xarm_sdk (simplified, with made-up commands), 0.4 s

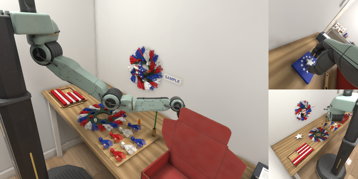R 529 -700 857, 8 -9 -99, 20 -97 10, 45, tips 19 24 149, 30 88 150, 8 88 150, -13 48 79. Camera -251 -872 1479, 70 59 -41, 66 -75 6
arm.set_servo_cartesian([529.2, -700.2, 857.3, 174.1, -3.3, 11.8])
arm.set_gripper_position(333)
arm.move_thumb(19.0, 24.1, 148.7)
arm.move_index(30.5, 88.4, 149.7)
arm.move_middle(7.7, 88.3, 149.9)
arm.move_ring(-13.4, 48.2, 79.3)

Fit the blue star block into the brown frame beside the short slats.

arm.set_servo_cartesian([529.7, -701.8, 837.0, 177.2, -3.5, 11.1])
arm.set_gripper_position(217)
arm.move_thumb(19.1, 33.7, 148.7)
arm.move_index(30.5, 80.2, 149.7)
arm.move_middle(7.7, 79.9, 149.8)
